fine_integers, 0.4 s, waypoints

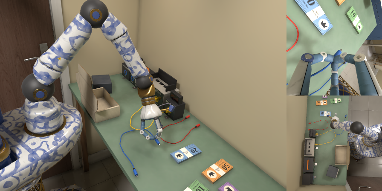R 324 -369 87, -25 -50 -83, -96 2 28, 1, tips 0 -9 133, 5 3 129, -8 6 133. Base. Camera -314 -730 745, 70 49 -52, 60 -80 6
32422,-36900,8737,18605,-17615,2240,102,0,-932,13251,515,315,12937,-802,623,13275,0,0,0

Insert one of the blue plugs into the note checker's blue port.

38105,-34936,16655,21686,-15106,3055,0,0,265,12359,-592,-291,12047,695,-384,11976,20,-8,-4
